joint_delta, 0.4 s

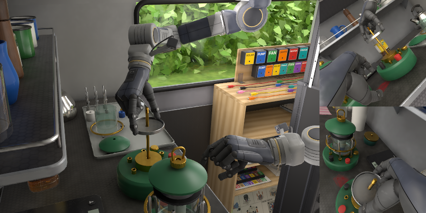R joints 34 74 -76 81 78 -60 20, 573 -50 183, -15 28 -95, 88 47 0, 58, tips 15 -4 125, 15 93 125, 6 45 63, -10 43 56, -22 42 51. L joints 86 49 -127 111 -38 -9 78, 459 88 88, 52 -37 -77, -63 44 -64, 29, tips 15 -16 124, 15 -77 125, 6 -44 74, -10 -40 66, -21 -39 59. Torso joints 643. Base. Camera 858 524 503, -45 -80 -40, -87 50 0

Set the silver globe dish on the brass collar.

R506414443464452583455485t500517502i501483501m500500500r500499500l500500500 L499501500501501499500499t500500500i500500500m500500500r500500500l500500500 T499 B500500500
